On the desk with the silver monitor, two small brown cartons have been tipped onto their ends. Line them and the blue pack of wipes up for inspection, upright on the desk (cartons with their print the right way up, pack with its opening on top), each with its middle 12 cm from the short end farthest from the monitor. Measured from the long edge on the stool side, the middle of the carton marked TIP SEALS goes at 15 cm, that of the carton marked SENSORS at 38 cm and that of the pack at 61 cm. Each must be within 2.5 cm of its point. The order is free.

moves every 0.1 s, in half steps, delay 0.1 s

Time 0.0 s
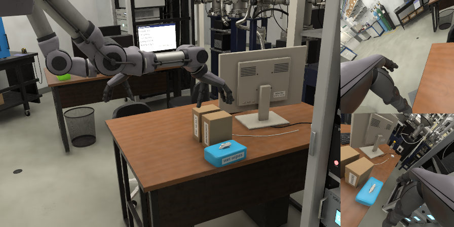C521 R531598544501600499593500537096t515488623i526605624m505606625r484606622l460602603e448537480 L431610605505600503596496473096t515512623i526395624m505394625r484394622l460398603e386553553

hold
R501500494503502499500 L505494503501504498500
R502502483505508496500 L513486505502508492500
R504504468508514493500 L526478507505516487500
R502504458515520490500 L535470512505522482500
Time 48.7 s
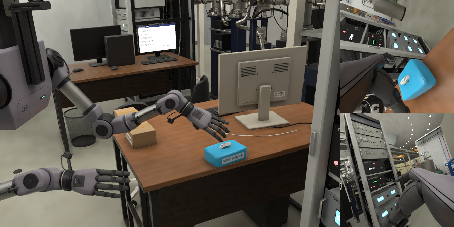C521 R448631468586537536551452428096t515488623i526605624m505606625r484606622l460602603e315634453 L533645568551579533443502582096t516537607i529368604m505367605r481367602l455375581e419628568

L533510486504516500500
L515508492
hold
hold
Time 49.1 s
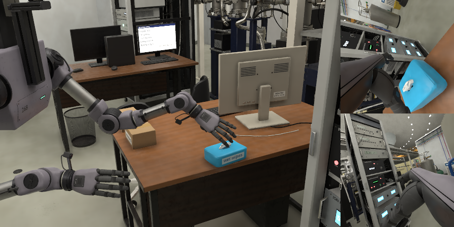C521 R448631468586537536551452428096t515488623i526605624m505606625r484606622l460602603e315634453 L540647565554579530451500587096t516537607i529368604m505367605r481367602l455375581e426622568

hold
L507518504500502500500
L512536507
L515546510498502499500
L517552511
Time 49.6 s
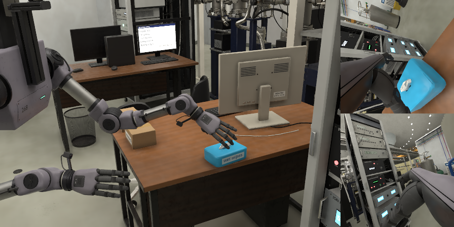C521 R448631468586537536551452428096t515488623i526605624m505606625r484606622l460602603e315634453 L541651566554579530452500588096t516537607i529368604m505367605r481367602l455375581e426622569

L516548509500502500500
L514542508
L512536507
L509532505
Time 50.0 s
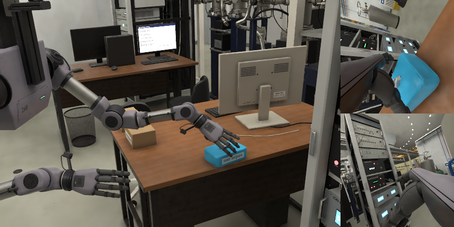C521 R448631468586537536551452428096t515488623i526605624m505606625r484606622l460602603e315634453 L544661568554579529453500588096t516537607i529368604m505367605r481367602l455375581e429619571

L505518503
hold
hold
Lt499499501i500501502m500502502r500502502l500502503
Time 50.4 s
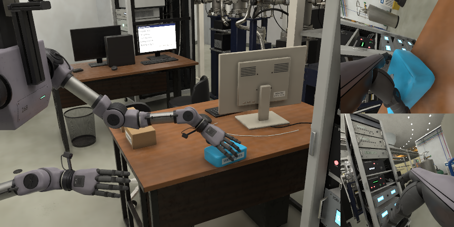C521 R448631468586537536551452428096t515488623i526605624m505606625r484606622l460602603e315634453 L546665569554579529453500588096t516537607i529368604m505367605r481367602l455375581e431617571

Lt500496503i499505505m500505505r501506505l501504506
hold
Lt500495503i499505505m500505505r501505505l501504505
Lt500496503i499505504m500506504r501505504l501504505
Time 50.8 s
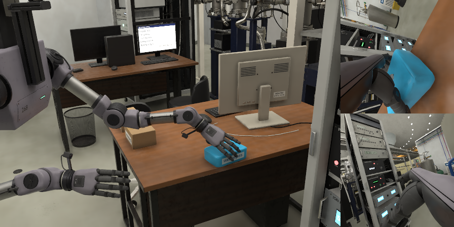C521 R448631468586537536551452428096t515488623i526605624m505606625r484606622l460602603e315634453 L546665569554579529453500588096t515534609i528372609m505371610r482372606l456378586e431617571

Lt500496504i499505504m500506504r501505504l501504505
Lt500496505i499506504m500506504r501505504l501505505
Lt500496505i499504504m500504504r500504504l501505505
Lt500496503i500504503m500504503r500504504l501505504
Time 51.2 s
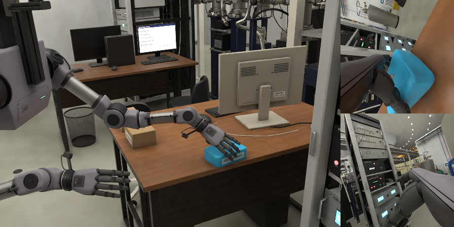C521 R448631468585537536551452428096t515488623i526605624m505606625r484606622l460602603e315634453 L546665569554579529453500588096t515529615i528379614m505378615r482378611l457384592e431617571

Lt500496501i500504503m500504503r501505504l501504504
Lt499497501i499506504m500505504r501506504l501505504
Lm500504503r501507504l501504504
Lt500499500i500499499m500505503r501506504l501505503
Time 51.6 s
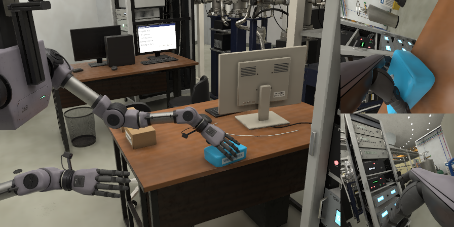C521 R448631468586537536551452428096t515488623i526605624m505606625r484606622l460602603e315634453 L546665569554579529453500588096t515524618i527383618m505383619r483384616l458390597e431617571

Lt500499499m500506503r501506503l501505503
Lt500497500m500505503r501505503l501506504
Lt500495502i500498499m500504503r501506503l501505503
Lt500495503m500504502l501505503
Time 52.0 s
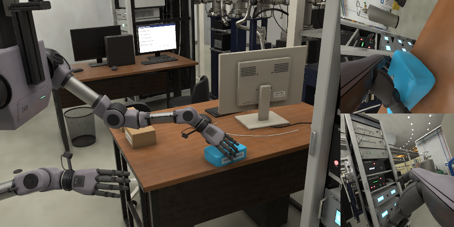C521 R448631468585537536551452428096t515488623i526605624m505606625r484606622l460602603e315634453 L546665569554579529453500588096t515522618i527382616m505389622r484390620l460398603e431617571

Lt500496503m500505502r500505501
Lt500496503m500505502r500505500l501504502
Lt500495503m500505501r500499500l501504502
Lt500498501m500499500r500498500
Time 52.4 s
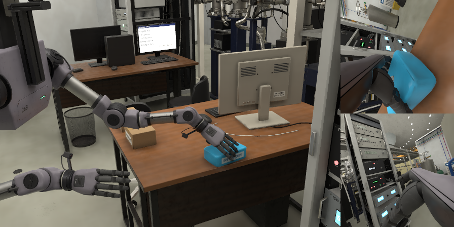C521 R448631468586537536551452428096t515488623i526605624m505606625r484606622l460602603e315634453 L546665569554579529453500588096t515517621i527381616m505394625r484396622l461403606e431617571

Lt500485503i500507503m500503500l499494497
Lt500473504i499513505m500509501r500502500l498492496
Lt500464503i499517506m500513501r500504501
Li499513505m500516502r500506501
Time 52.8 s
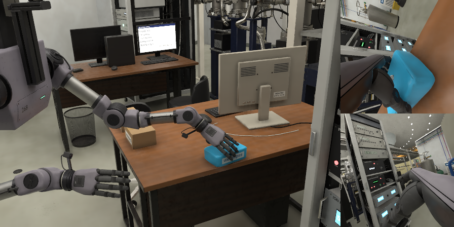C521 R448631468585537536551452428096t515488623i526605624m505606625r484606622l460602603e315634453 L546665569554579529453500588096t515509623i527387619m505393625r484394621l460399604e431618571

Lt501466504i499517507m500522501r500508502l500501500
Lt502465504i499516506l501503502
Li499516506m500521500l501504502
Lt502462504i499516505m500520500r500504501
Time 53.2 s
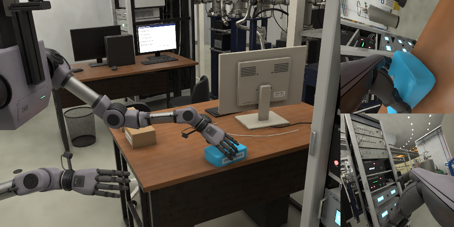C521 R448631468586537536551452428096t515488623i526605624m505606625r484606622l460602603e315634453 L546665569555579528453501588096t514510623i527389620m505394625r484396622l461399604e431617571

hold
hold
L499492502i499515505m500520500
L500480500503498499500
L502466501
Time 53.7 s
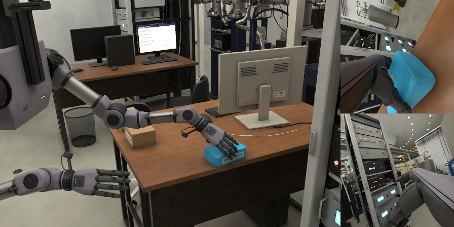C521 R448631468585538536551452428096t515488623i526605624m505606625r484606622l460602603e315634453 L545664569554579529453500588096t514511623i527388620m505394625r484395622l461402605e431618571

L501460498
L502464501
L500472500
L500484500
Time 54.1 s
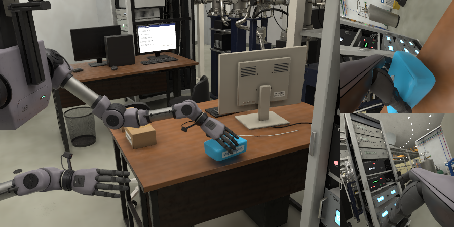C521 R448631468585537536551452428096t515488623i526605624m505606625r484606622l460602603e315634453 L546657569554579530452500588096t514511623i527388620m505394625r484395622l461402605e430618571

Lt503462504i500515505r500505501
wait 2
Li500514505r499505501
L498498499i500514505r499505501
L482498499i500514505r499505501
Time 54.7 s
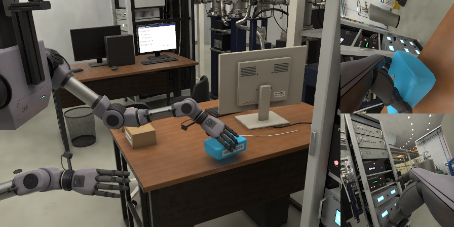C521 R448631468585537536551452428096t515488623i526605624m505606625r484606622l460602603e315634453 L545655569554579530452500588096t516511623i527388620m505394625r484396622l461402605e430618571

L462498500i500515505r499505501
L436500501500502500500t501463504i500515505r499505501
L418500501i500515505r499505501
L406498501500502500500i500515505m500521500r499505501
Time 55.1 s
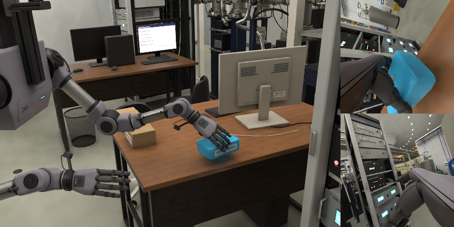C521 R448631468585537536551452429096t515488623i526605624m505606625r484606622l460602603e315634453 L535655569555578529453500588096t516511623i527388620m505394625r484396622l461402605e423625571

L402498501500504500500i500514505r499505501
L402498501i500514505r499505501
L399498502499504502500i500514505r499506501
L400498500499504502500i500514505r499506501
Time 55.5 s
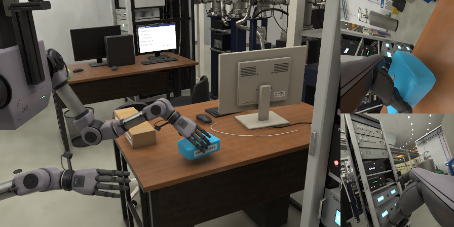C521 R448631468585537536551452429096t515488623i526605624m505606625r484606622l460602603e315634453 L513654569556578528455500589096t516511623i527387620m505394625r484396622l461402605e404637573

L402498501499504502500t500463504i500514505r499506501
L403498502499504502500i500514505r499506501
L401498503500504500500i500514505r499506501
L402500501502506501500i501514505r499506501
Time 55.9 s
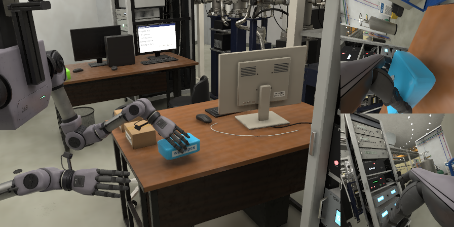C521 R448631468585537536551452429096t515488623i526605624m505606625r484606622l460602603e315634453 L491654569556578526458501591096t515511623i527387620m505394625r484396622l461402605e385643576

L402502500499506502500i501514505r499506502
L410514502499506502500i501514505r499507502
L428528502t501464504i501514505r499507502
L456540501i501514505r499506501
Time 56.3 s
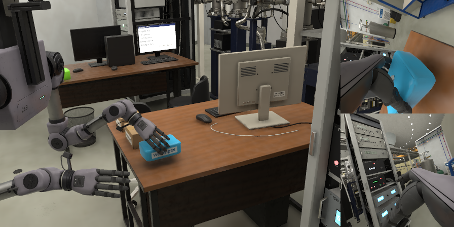C521 R448631468585538536551452429096t515488623i526605624m505606625r484606622l460602603e315634453 L471656569557579524462500592096t515511623i527387620m505394625r484396622l461402605e365645579

L485546499500502500500i501513505r499505501
L500538500i501513505r499506501
L502526501i501514505r499506501
L500512500i501514505r499506501
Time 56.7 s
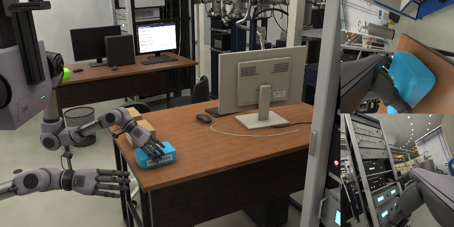C521 R448631468585537536551452428096t515488623i526605624m505606625r484606622l460602603e315634453 L468664569558578523463500593096t515511623i527386620m505394625r484396622l461402605e356644579

Li501514505r499506501
Li501514505r499506501
L500502500i501513505m500522501r499506501
L500504500t501473504i501510504m500516501r499505501
L500502500t500491502i500503501m500505500r500502500
Lt500501500i500501500m500499500r500499500
Li500500499l500499499
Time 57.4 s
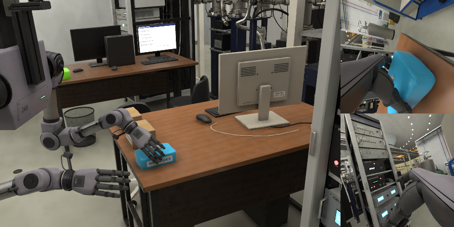C521 R448631468586537536551452428096t515488623i526605624m505606625r484606622l460602603e315634453 L468665569557579523463501593096t515513622i527386619m505393625r484395622l461402605e356644580

Li500499499m500499499r500499500l500498499
L500500500t500498501r500499500
L500500500500500500500t500499500i500497498m500498498r500497499l499496498
Lt501504498i501493495m500494496r499492496l498493496
L500498500t501510494i501488491m500491494r499489494l498490493
L500482500t501515492i501488490m500489492r499492494l497488491
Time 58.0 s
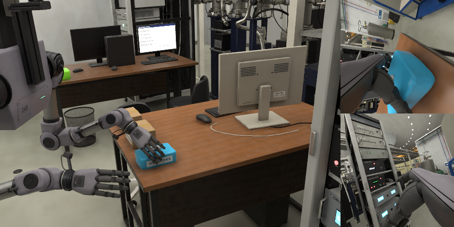C521 R448631468585537536551452428096t515488623i526605624m505606625r484606622l460602603e315634453 L467665570557579523463500593096t515517621i528380615m505388622r483389619l460395602e356644579

L500462500t500513493i501489491m500489492r499492494l497487488
L502442501t500512491m500489492r499492493
L506424501502500496500t500510491i500497497m500489491r499489492l497489488
L515416506506500489500t500506493m500491492r499488490
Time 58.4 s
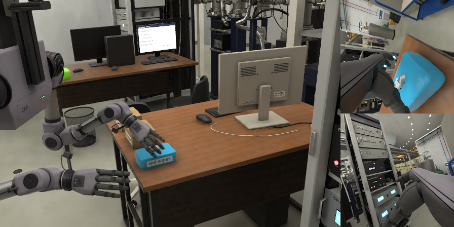C521 R448631468586537536551452428096t515488623i526605624m505606625r484606622l460602603e315634453 L468655570558578523463500593096t515533612i529368605m505374612r482378611l457383592e358644580

L524412511508500481500r499492493
L527416513510500478500t500502498r499494495l499496495
L529420513511500476500
L525440509509500480500
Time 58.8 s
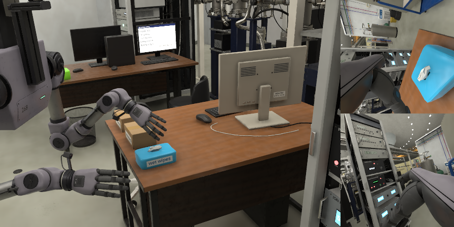C521 R448631468586537536551452428096t515488623i526605624m505606625r484606622l460602603e315634453 L473636572568568528463500593096t515537607i529368604m505367605r481368603l455376583e366645579

L517460507506500485500r500500499
L507480504
L502494501
hold
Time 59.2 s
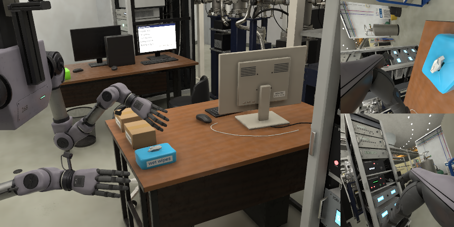C521 R448631468586537536551452428096t515488623i526605624m505606625r484606622l460602603e315634453 L477628573574560530463500593096t515537607i529368604m505367605r481367602l455375582e371645580

hold
L500502500
hold
hold
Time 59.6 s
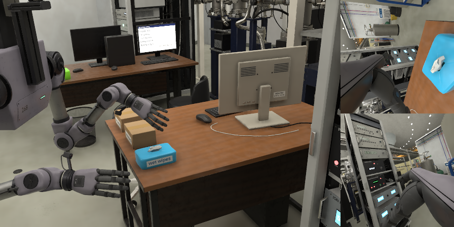C521 R448631468586537536551452428096t515488623i526605624m505606625r484606622l460602603e315634453 L477628573574560530463500593096t515537607i529368604m505367605r481367602l455375582e371645579

hold
hold
hold
hold
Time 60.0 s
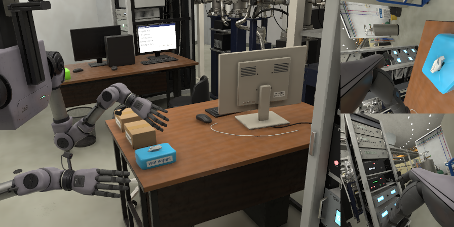C521 R448631468585537536551452428096t515488623i526605624m505606625r484606622l460602603e315634453 L477628573574560530463500593096t515537607i529368604m505367605r481367602l455375582e371645579

done
